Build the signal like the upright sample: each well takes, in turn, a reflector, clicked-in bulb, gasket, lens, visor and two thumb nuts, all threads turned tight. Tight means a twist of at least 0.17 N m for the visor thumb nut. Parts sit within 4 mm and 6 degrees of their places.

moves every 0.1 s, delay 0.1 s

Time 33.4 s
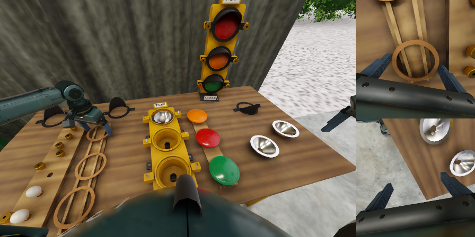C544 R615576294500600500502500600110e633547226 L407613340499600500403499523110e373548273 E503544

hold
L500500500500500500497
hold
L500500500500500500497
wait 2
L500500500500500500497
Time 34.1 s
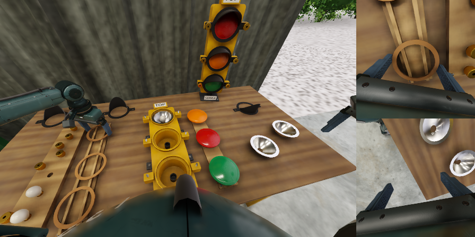C544 R615576294500600500502500600110e633547226 L407613340499600500403499523103e373548273 E503544

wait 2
L501490500
L504479501
L514470503
L525466505
L535469507
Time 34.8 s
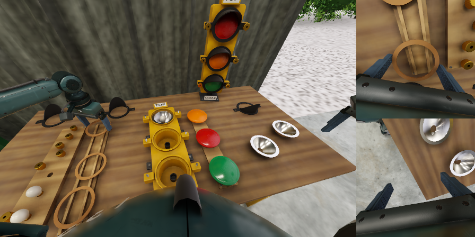C544 R615576294500600500502500600110e633547226 L411603341500600501403499523103e374546274 E503544

L542476508
L546484508
L548487509
L549490510
L548493510e528495529
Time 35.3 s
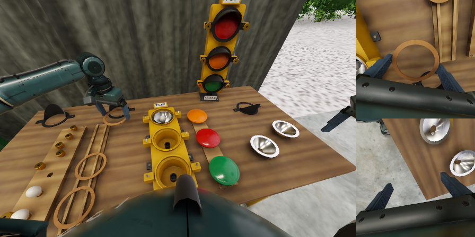C544 R615576294500600500502500600110e633547226 L435592345499600501403499523103e383544288 E503544

L549495510500500500500e531495528
L549497510e533497527
L549500510e536499525
L548501510e537500523
L548504510e539501521
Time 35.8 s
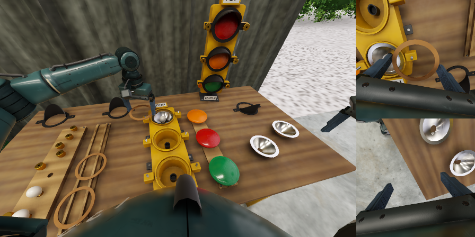C544 R615576294500600500502500600110e633547225 L462591351499600500403499523103e401543303 E503544

L546506510e538502517
L535508507
L523509504
L510507502
hold
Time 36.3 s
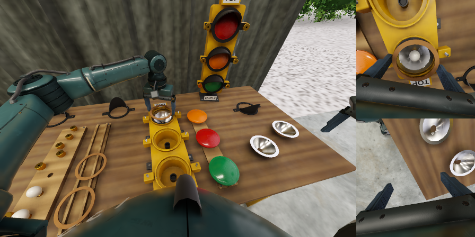C544 R615576294500600500502500600110e633547225 L481595354499600500403499523103e419544311 E503544

hold
hold
L500504501
L500509501
L500513500
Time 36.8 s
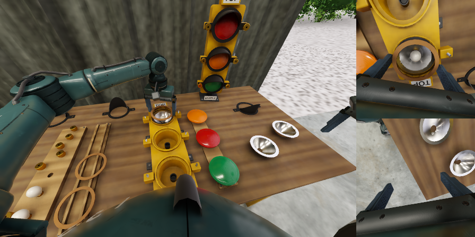C544 R615576294500600500502500600110e633547225 L481596354499600501403499523103e419545311 E503544

L500512500
L500507500
L500502500500500500507
hold
hold
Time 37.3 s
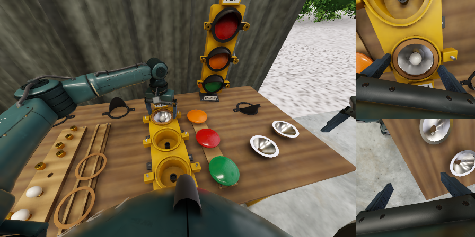C544 R615576294500600500502500600110e633547225 L481600354499600500403499523110e419547311 E503544

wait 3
L500490500
L503480500
L519478498
L536484496
L547492492e537493508
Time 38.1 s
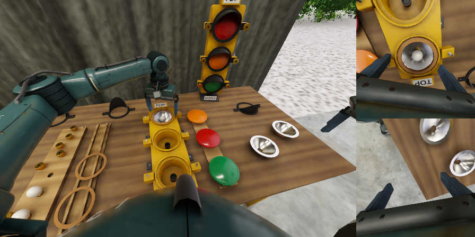C544 R615576294500600500502500600110e633547226 L485594354500600501403500523110e422544312 E503544

L551500488e539496506
L550506484e538500504
L548509480
L546511476
L543513473
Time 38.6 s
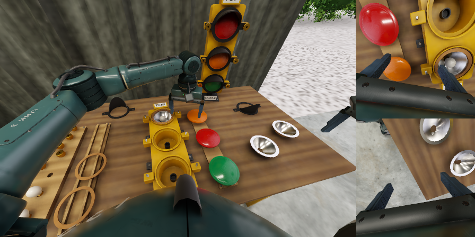C544 R615576294500600500502500600110e633547225 L510593346499600500403499523110e442543314 E503544

L539516470
L536517469
L526516475
L516515483
L507509492
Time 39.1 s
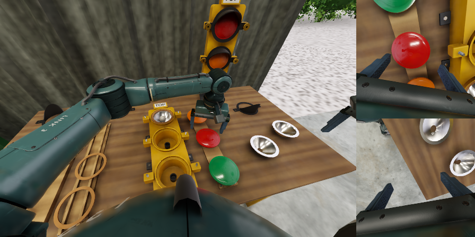C544 R615576294500600500502500600110e633547226 L530602331499600501403499523110e457548313 E503544

hold
hold
hold
L501506501499500500500e500500499
L501512502e501503499
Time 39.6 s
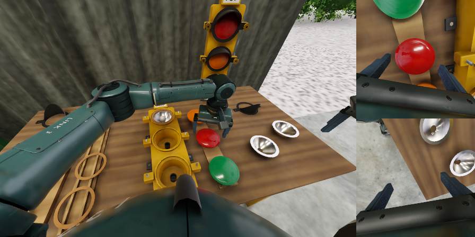C544 R615576294500600500502500600110e633547226 L532604329500600500403500523110e458550312 E503544

L501514502e502506499
L501513501e501507499
L500510500e499506499
L499509500e500503500
Re500497499 L500505500e500501500
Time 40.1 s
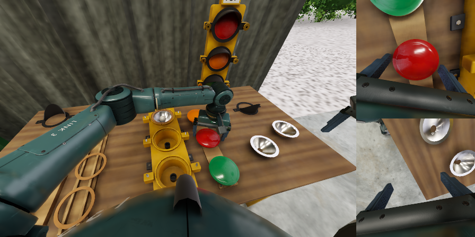C544 R615576294500600500502500600110e633547226 L533611329500600500403500523110e459552312 E503544

hold
L500500500
hold
L500500500500500500496
hold
L500500500500500500496
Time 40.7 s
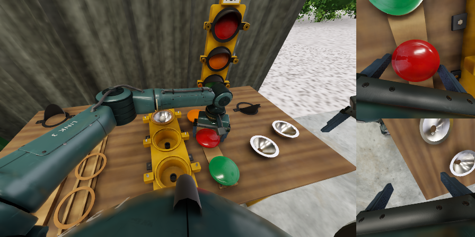C544 R615576294500600500502500600110e633546225 L533612329500600500403500523106e459553312 E503544

hold
L500500500500500500496
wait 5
L499488501
L497476504
L489466512
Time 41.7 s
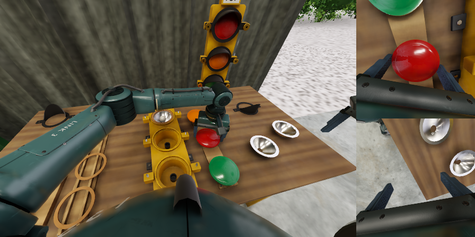C544 R615576294500600500502500600110e633546225 L532610329500600500403500523102e459552312 E503544

L480462520
L470466527
L463476530
L458484530e468491503
L454489527500500500500e465493501
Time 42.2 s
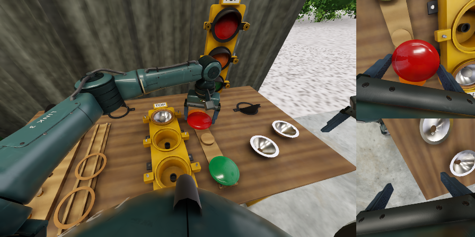C544 R615576294500600500502500600110e633546225 L520593341500600500403500523102e450544314 E503544

L451494522e463497500
L449498518e462498498
L449503514
L451506509
L461510505
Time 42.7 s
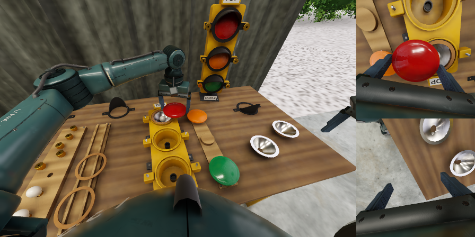C544 R615576294500600500502500600110e633546225 L493591353500600500403500523102e429542313 E503544

L474511502
L487507500
L496502500
hold
hold
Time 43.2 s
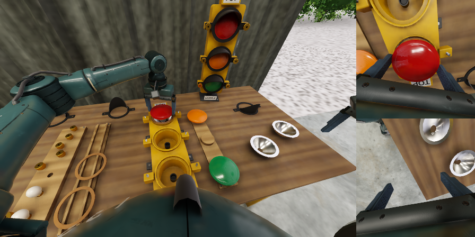C544 R615576294500600500502500600110e633546225 L481595354500600500403500523102e419545311 E503544

L501505500
L501510500
L500512500
L500511500
L500507499
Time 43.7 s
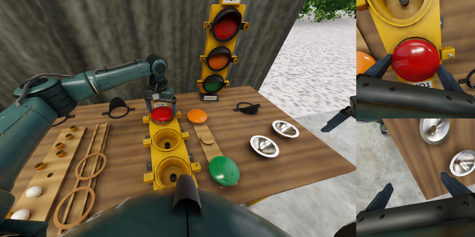C544 R615576294500600500502500600110e633546225 L481598354500600500403500523102e420546311 E503544

L500503499500501500510
L500500500
L500500500500500500500
hold
hold
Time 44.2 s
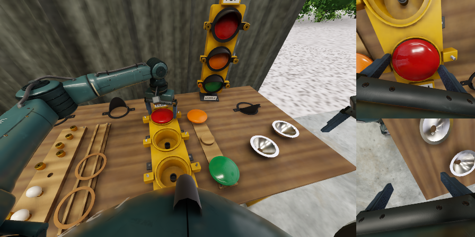C544 R615576294500600500502500600110e633546225 L481600354500600500403500523110e419548311 E503544

hold
L500489500
L497478502e497488499
L482476508502501499500e486484496
L465482515503503499460
L454490520504504499460
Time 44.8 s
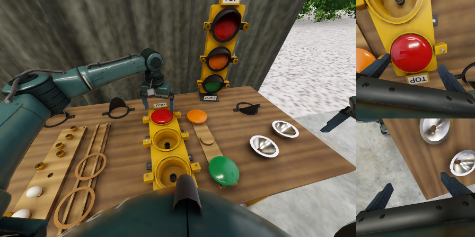C544 R615577294500600500502500600110e633546225 L476592357500600502403500524110e417543311 E503544

L451496522505504499460
L450501523505504498460
L451503522505504498460
L450504522505504499460
L451505522505504499460e483500490
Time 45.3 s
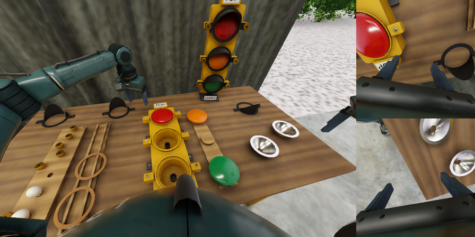C544 R615576294500600500502500600110e633546225 L449591369504599510405501532069e403543304 E503544

L452506522505504498460
L451506522505503498467
L451508522505503499500
L452508522505504499500
L453510522505504498500
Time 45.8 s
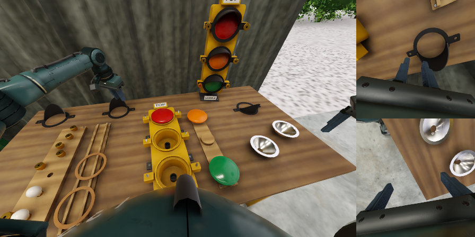C544 R615576294500600500502500600110e633546225 L423595381508598518408500539024e396545299 E503544

L455512521505504498500
L465513516504503499500
L478512510503502500500
L489507506
hold
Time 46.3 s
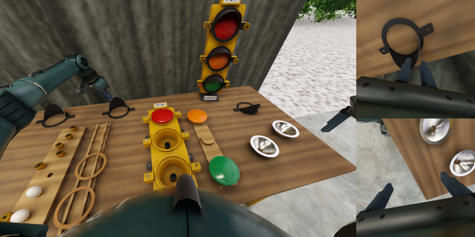C544 R615576294500600500502500600110e633546225 L404601389512597523410500544022e398548301 E503544

hold
hold
L499506498500498500500
L498512496499497500500
L497515496
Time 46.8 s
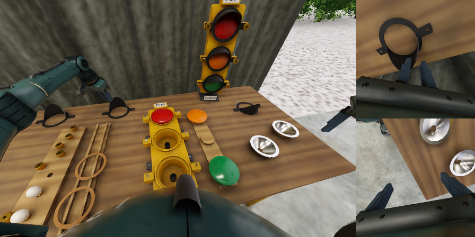C544 R615576294500600500502500600110e633546225 L403603389511597524409500542022e398549301 E503544

L499514498500499500500e498503499
L500516499
L500516499
L500515500
L500511500
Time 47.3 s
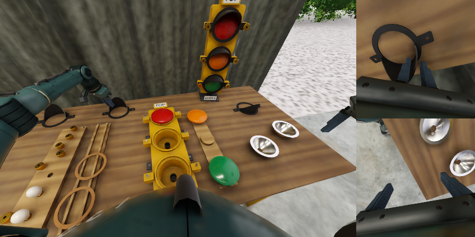C544 R615576294500600500502500600110e633546225 L403611388510597523409500541022e397552300 E503544

L500507500
hold
hold
L500499500500500500478
hold
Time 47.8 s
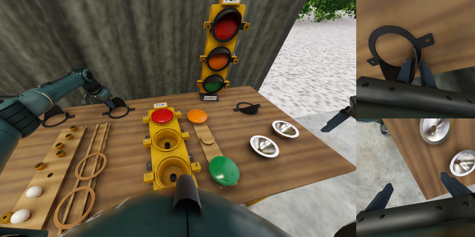C544 R615576294500600500502500600110e633546225 L403614388511597523409500541021e398554300 E503544

hold
L500500500
hold
hold
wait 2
L500490500
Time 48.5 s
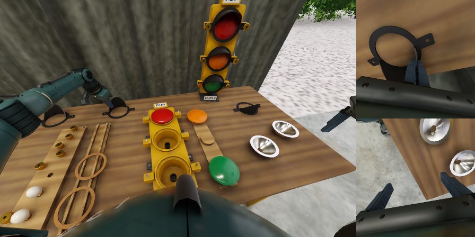C544 R615576294500600500502500600110e633546225 L403614388511597523409500541004e398554300 E503544

L502478499
L512466496
L523462491
L535464487e489485493
L542472484499501500500e493488495
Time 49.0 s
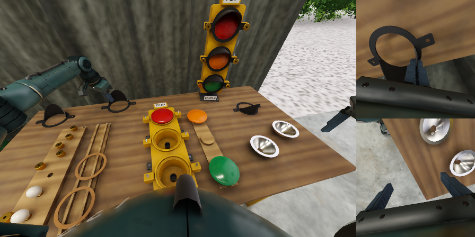C544 R615576294500600500502500600110e633546225 L410599386510597524409499541004e394549298 E503544

L547479482e496490497
L547483482
L549485482500501499500
L549487483
L550489483499501500500
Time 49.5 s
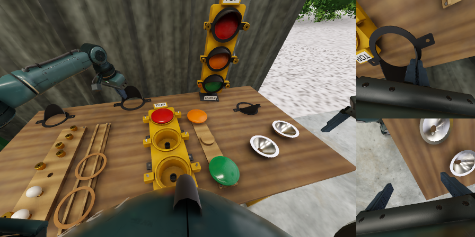C544 R615576294500600500502500600110e633546225 L435589376511597524409499542004e392544297 E503544

L550491482499502500500
L550494482e514496511
L547497483e515495510
L537502486
L525506491
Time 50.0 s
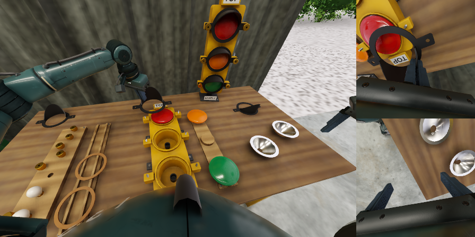C544 R615577294500600500502500600110e633546225 L461585366511597523410499544004e400542302 E503544

L512505495
hold
L500500500
hold
L501500500500501500500
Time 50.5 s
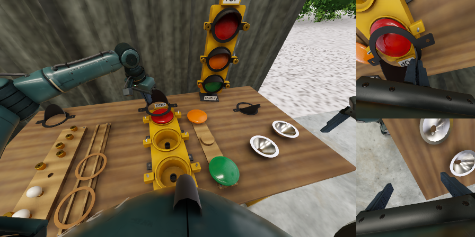C544 R615577294500600500502500600110e633546225 L466587365511597523410500544004e402543304 E503544

L505503495
L510506490501501499500
L511507489501501499500
L507508492
L504510496
